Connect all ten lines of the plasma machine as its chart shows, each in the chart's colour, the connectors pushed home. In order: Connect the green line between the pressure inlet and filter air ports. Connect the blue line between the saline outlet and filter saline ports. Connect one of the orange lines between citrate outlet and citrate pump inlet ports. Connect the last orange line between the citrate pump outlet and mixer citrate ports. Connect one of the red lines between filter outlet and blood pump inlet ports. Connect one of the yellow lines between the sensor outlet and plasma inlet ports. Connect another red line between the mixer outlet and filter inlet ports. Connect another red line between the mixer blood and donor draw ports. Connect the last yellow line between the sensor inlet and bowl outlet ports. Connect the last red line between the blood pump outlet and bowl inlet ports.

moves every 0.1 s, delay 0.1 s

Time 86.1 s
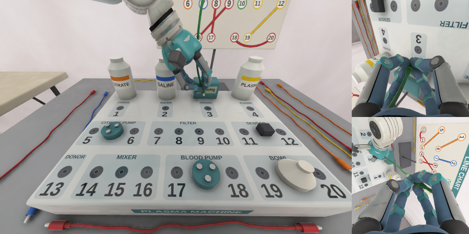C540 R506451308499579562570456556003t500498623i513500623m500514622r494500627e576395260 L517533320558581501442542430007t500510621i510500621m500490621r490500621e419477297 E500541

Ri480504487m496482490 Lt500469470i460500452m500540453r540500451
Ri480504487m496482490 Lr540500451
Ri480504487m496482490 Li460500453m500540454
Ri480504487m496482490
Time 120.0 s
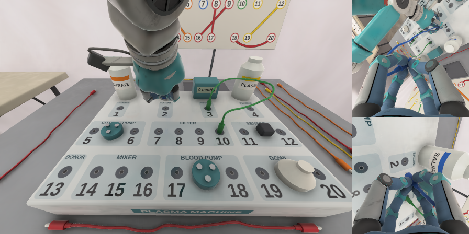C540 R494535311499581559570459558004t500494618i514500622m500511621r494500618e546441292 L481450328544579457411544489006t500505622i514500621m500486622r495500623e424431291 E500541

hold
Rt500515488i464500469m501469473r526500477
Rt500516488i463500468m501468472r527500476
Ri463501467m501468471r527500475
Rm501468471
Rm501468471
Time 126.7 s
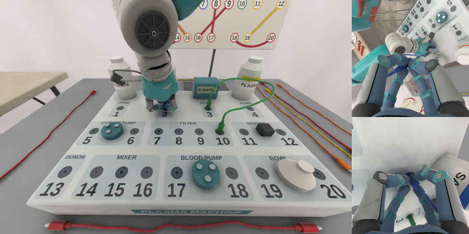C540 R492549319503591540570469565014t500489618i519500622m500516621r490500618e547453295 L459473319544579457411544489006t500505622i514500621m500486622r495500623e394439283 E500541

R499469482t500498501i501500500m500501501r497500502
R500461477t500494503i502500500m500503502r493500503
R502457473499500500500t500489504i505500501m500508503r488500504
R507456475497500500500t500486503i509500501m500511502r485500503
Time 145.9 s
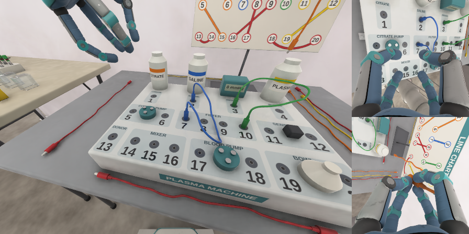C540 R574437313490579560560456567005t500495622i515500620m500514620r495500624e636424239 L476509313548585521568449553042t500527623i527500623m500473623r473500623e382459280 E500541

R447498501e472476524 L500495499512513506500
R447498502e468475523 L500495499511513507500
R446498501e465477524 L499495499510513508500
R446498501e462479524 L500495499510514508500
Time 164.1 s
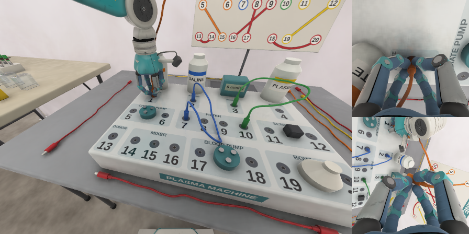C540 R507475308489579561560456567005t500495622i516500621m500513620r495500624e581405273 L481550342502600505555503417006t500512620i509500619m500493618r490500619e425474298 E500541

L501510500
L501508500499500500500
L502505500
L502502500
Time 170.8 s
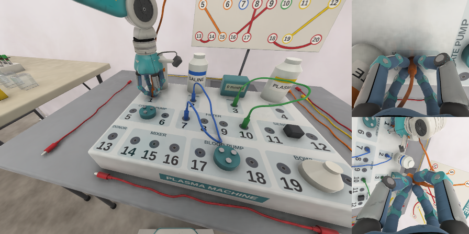C540 R507475308489579561560456567005t500495622i516500621m500513620r495500624e581405272 L481550342502600504555503417012t500516620i511500619m500491619r487500620e425474298 E500541

hold
hold
L500495498t500498500
L499490495m500500499
L498480490
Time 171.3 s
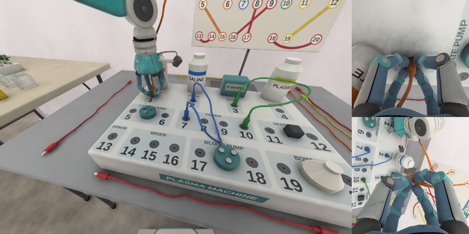C540 R507475308489579561560456567005t500495622i516500621m500513620r495500624e580405272 L481549342502600504555503417013t500515620i512500620m500490619r487500620e425474298 E500541

L497470484
L496462478i497500498m500504498
L494457475t500501500i501500499m500498500r497500500
L490455478t500504502i505500502m500493503r494500502
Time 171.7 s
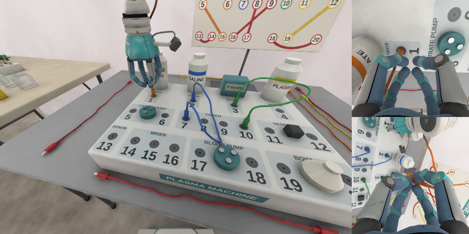C540 R507474308489579561560456567005t500495622i516500621m500513620r496500624e581405272 L480536334502600505555503417011t500514620i512500619m500490618r487500620e419466298 E500541

L485457484t500505502i507500503m500491504r493500503
R499501499 L476464493t500505502i507500503m500492504r494500503
R498504499 L467474501t500504501m500494502e474483489
R494515500501500501500 L461486506i503500501r497500501
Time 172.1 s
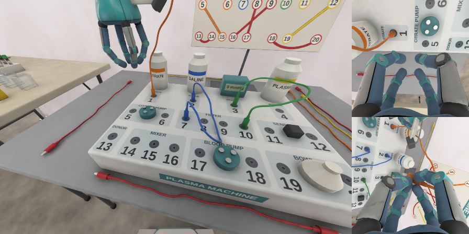C540 R507475308489579561560456567005t500495622i516500622m500513620r496500624e580405273 L471519329502600505555503417025t500520622i519500622m500481622r481500623e408455294 E500541

R490528501502500501500 L460496508
R486538503503500501500 L468501506
R484545503503500502500 L478502504
R485548502503500502500e468525521 L489501502
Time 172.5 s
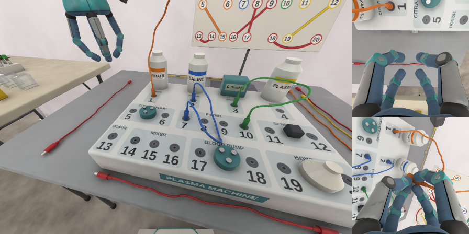C540 R502489309488576563560455566005t500495622i516500622m500513620r496500623e573409278 L456518332502600504555502417029t500521623i521500623m500479623r479500623e397452289 E500541

R487549502503500502500e468528520
R490549502503500502500e472533520
R493549501503500502500e476537519
R494549501503500502500e477540516
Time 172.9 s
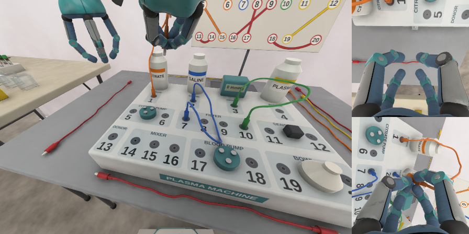C540 R497511310486573567562454564005t500495622i516500622m500513620r496500623e559422287 L454519333502600504555503417029t500521623i521500623m500479623r478500623e395453288 E500541

R494549501503500502500e479542514
R495546500503499501500
R496541500
R498534499501500501500
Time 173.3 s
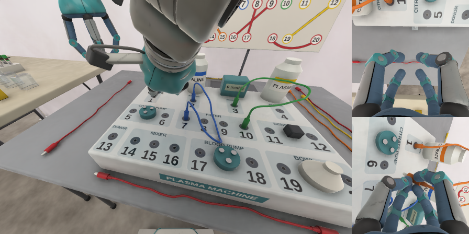C540 R494532310484570569562453562005t500495622i516500622m500513620r496500623e550440293 L454518332502600504555503417029t500521623i521500623m500479623r478500623e395453288 E500541

R500526499
R500518499
R500511500
R500505499
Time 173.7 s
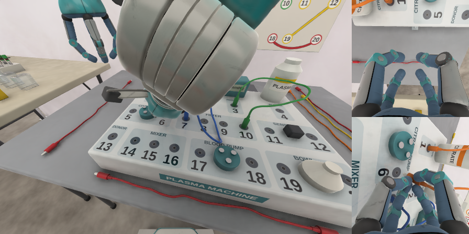C540 R494543310483570570563453562005t500495622i516500622m500513620r496500623e547451295 L454518332502600504555503417029t500521623i521500623m500479623r478500623e395453288 E500541

hold
hold
R501502498499500498500
R501506498498500497500
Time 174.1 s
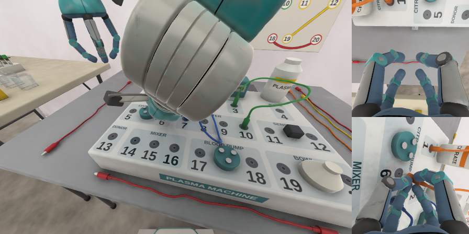C540 R494545310484570570563453562005t500495622i516500622m500513620r496500623e547453295 L454518333502600504555503417029t500521623i521500623m500479623r478500623e395453288 E500541

R501507498
R501507498t500509495i488500494m500492496r518500488
R501507499500500499500t500507496i492500496m500495497r515500491e495504499
R500505500
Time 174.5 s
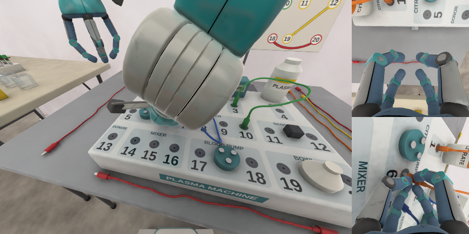C540 R494548310485571569562452563005t500494622i516500622m500513620r496500623e546455295 L454518332502600504555503417029t500521623i521500623m500479623r478500623e395453288 E500541

R499503499t500510494i489500494m500492496r518500488
R500501499t500508495i491500495m500495497r516500490
Rt500511494i493500496m500495497r519500488
Rt500512493i493500497m500494497r521500486
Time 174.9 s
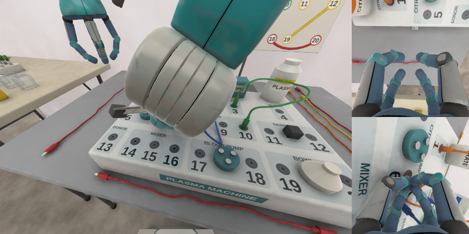C540 R494550310486572568561452563001t500494622i509500618m500509618r495500624e544456295 L454519332502600504555503417029t500521623i521500623m500479623r478500623e395453288 E500541

Rt500503501i505500505m500505505r502500499
hold
Rt500504500i503500504m500503504r502500499
Ri499500502m500499502
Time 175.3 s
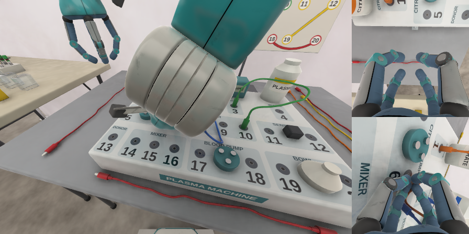C540 R494550310486572568561452563005t500493625i512500622m500512622r493500625e544456295 L454519332502600504555503417029t500521623i521500623m500479623r478500623e395453288 E500541

Ri497500501m500497501
Ri496500500m500496500
Rt500503498i495500500m500495500r504500498
Ri495500500m500495500
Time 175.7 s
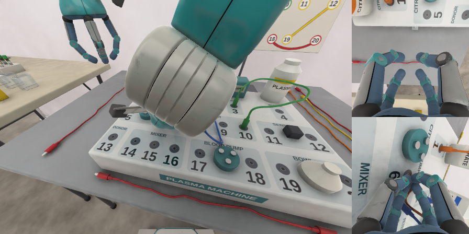C540 R494550310486572568561452563003t500494625i510500623m500510623r493500625e544456295 L454519333502600504555503417029t500521623i521500623m500479623r478500623e395453288 E500541

Ri494500500m500494500
R500497499t500503498i496500499m500496499
R500494497t500506497i493500496m500493496r509500495
R500494497
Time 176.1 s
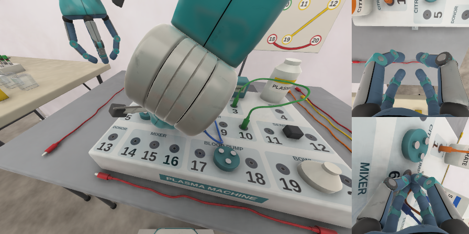C540 R494550309486572568561452563001t500493624i508500625m500508625r493500625e544456295 L454519333502600504555503417029t500521623i521500623m500479623r478500623e395453288 E500541

hold
Rt500506497
R500498499t500505497m500495497r508500496
R501494497t500499498i500500498m500501498r501500497
R501488493t500486499i512500499m500512499r487500499
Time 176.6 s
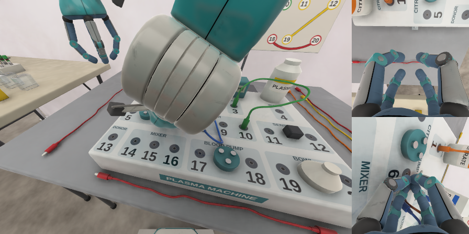C540 R494549309486572568561452563000t500494624i508500624m500507624r493500625e544455295 L454519333502600504555503417029t500521623i521500623m500479623r478500623e395453288 E500541

R502477487t500479499i519500500m500519500r479500499
R504467480t500481500i518500501m500518501r480500500
R505460475
R505459474i506500500
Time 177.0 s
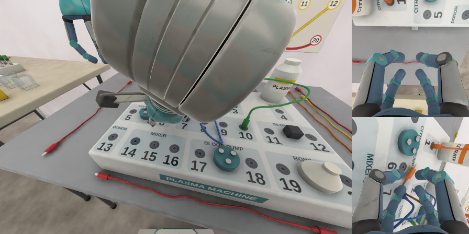C540 R495540304486572568561452563033t500475623i522500623m500522623r478500623e546448294 L454519333502600504555503417029t500521623i521500623m500479623r478500623e395453288 E500541

R503467479t500499500
R502478486e500482494
R502489493e499490496
R500496498500500501500t500501500r501500500
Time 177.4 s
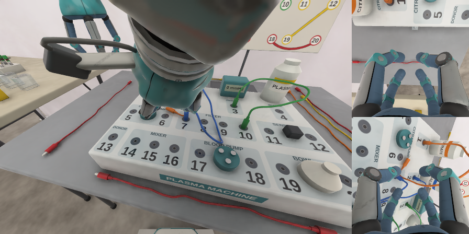C540 R497526295486572568561452563042t500472623i528500623m500528623r471500624e547437291 L454519333502600504555503417029t500521623i521500623m500479623r478500623e395453288 E500541

hold
hold
R500499499
hold
R504498501500498499500 L502496498500501501500t500505500i506500500m500494500r495500500
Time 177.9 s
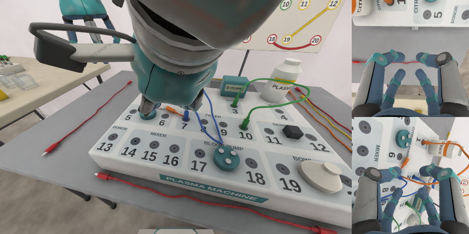C540 R497525295485571568562453563042t500472623i528500623m500528623r472500623e547436291 L454519332502600504555503417029t500521623i521500623m500479623r478500623e395453288 E500541

R511498504499496499500 L507490495501502502500
R522496510497493498500 L515482489502504504500
R534495517496488497500 L523473484503507507500
R542495522496485496500e563481499 L530470481503509509500
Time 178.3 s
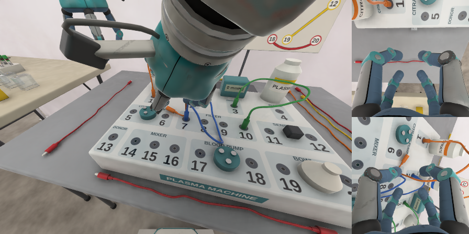C540 R502525297483573566557453567042t500472623i528500623m500528623r472500623e554434292 L457515330499600506552505415039t500526623i526500623m500474623r474500623e398450289 E500541

R545495525495485496500e566481491 L535474478503510510500
R544494523495484496500 L539482477503510510500
R545493518495484496500e569491481 L543490478504510510500
R547494511495484496500e570498476 L548496478504510510500
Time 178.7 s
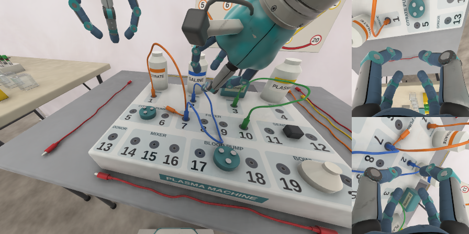C540 R520523308473579555537455582042t500472623i528500623m500528623r472500623e583426289 L472505322486598512538516409040t500526623i527500623m500473623r474500623e412442292 E500541

R547495505495483496500e562499471 L550498477504510511500
R546494498495483495500e551495466 L548501479504511511500
R546492492495483495500e539488463 L545504481504511510500
R540494489496485496500e524484467 L536509486503508508500
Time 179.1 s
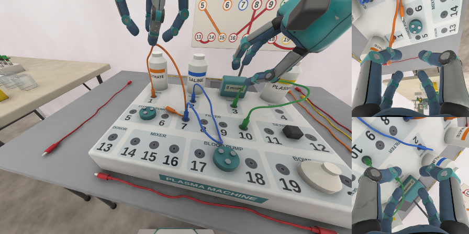C540 R541521311466585541512461591042t500472623i528500623m500528623r472500623e610425276 L493504313472594521519527406040t500526623i527500623m500473623r474500623e437439295 E500541

R529495490497488497500e508482477 L523513494502505505500
R523496491497491497500e507489482 L514516499501504503500
R521495491498492497500e518500480 L511517501501503502500
R521496490498492498500e523508480 L510520502501502501500
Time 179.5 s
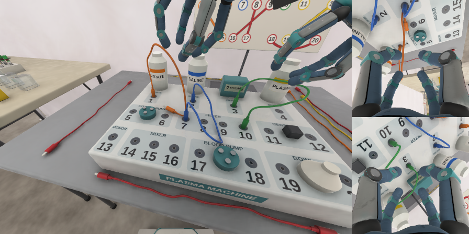C540 R556519307463588530494466594042t500472623i528500623m500528623r472500623e618419264 L505510310466590526508531405040t500526623i527500623m500473623r474500623e453443293 E500541

R519497490498492498500e523512481 L506523503
R511498493498495498500e517511487 L499523505
R504499497499498499500e507505495 L494521506
R501499499 L492519505
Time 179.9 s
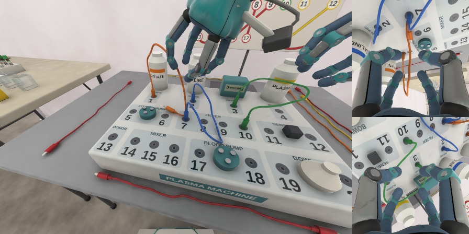C540 R563518303462590523484469594042t500472623i528500623m500528623r472500623e627423257 L507520312465590528506531405040t500526623i527500623m500473623r474500623e457449293 E500541

L493517505
L494513504
L496508502
L497504500
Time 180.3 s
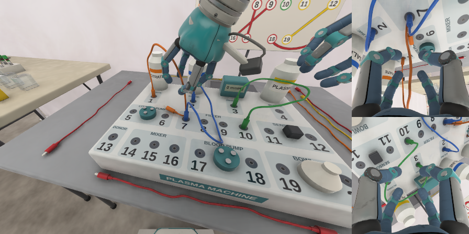C540 R563518303463590523483469594042t500472623i528500623m500528623r472500623e627423256 L504528314465590528506532405040t500526623i527500623m500473623r474500623e456453295 E500541

hold
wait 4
L500498500
hold
hold
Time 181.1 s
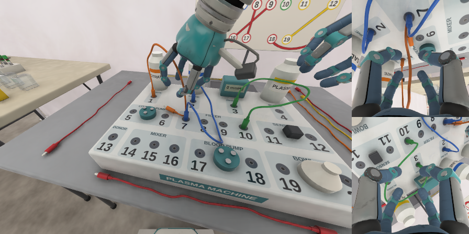C540 R563518303463590523483469594042t500472623i528500623m500528623r472500623e627423256 L503529315465590528506532405040t500526623i527500623m500473623r474500623e455454295 E500541

L499501500t500499500i499500500m500501500r502500500
L499503501t500496500i496500500m500504500r505500500
L499502500
Lt500496500i496500500m500504500r505500500
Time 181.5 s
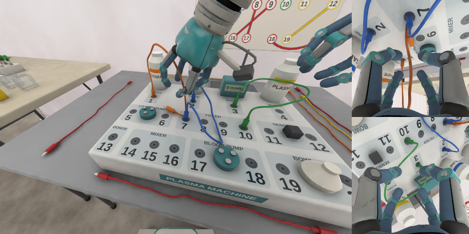C540 R563518303463590523483469594042t500472623i528500623m500528623r472500623e627423256 L503530315465590528506532405036t500524623i525500623m500475623r476500623e455455295 E500541

L500499499t500496501i496500501m500504501r505500500
Lt500496501i496500501m500504501r505500500
Lt500496500i495500500m500505500r505500500
Lt500494500i494500500m500506500r505500500
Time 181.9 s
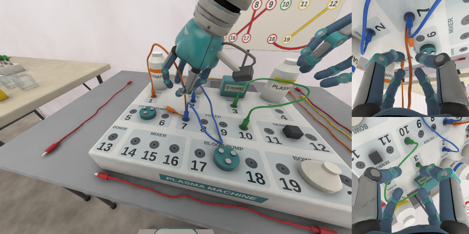C540 R563518303463590523483469594042t500472623i528500623m500528623r472500623e627423256 L503530315465590528506532405027t500519624i521500624m500479624r482500623e455455295 E500541

Lt500494500i494500500m500506500r505500500
Lt500495500i494500500m500506500r506500500
Lt500494500i494500500m500506500r506500500
Lt500494500i494500500m500506500r506500500
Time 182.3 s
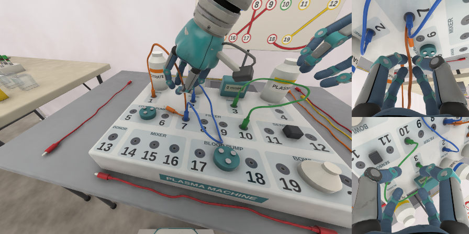C540 R563518303463590523483469594042t500472623i528500623m500528623r472500623e627423256 L503530315465590528506532405014t500513623i514500624m500486624r487500624e455455295 E500541

Lt500495500i494500500m500506500r506500500
Lt500494499i493500499m500507499r506500499
Lt500494499i493500499m500507499r506500499
Lt500498499i496500498m500504498r504500498
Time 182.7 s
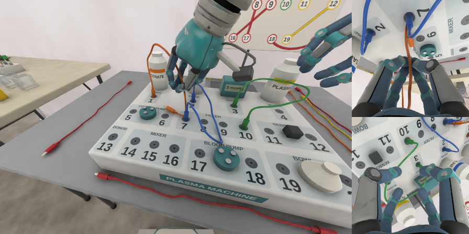C540 R563518303463590523483469594042t500472623i528500623m500528623r472500623e627423256 L503530315465590528506532405003t500507624i509500624m500491624r492500624e455455295 E500541

L500495499t500495497i492500496m500508496r509500496
L500490499t500494497i492500496
L500483499r509500496
L500478499t500488493i483500490m500517490r518500489
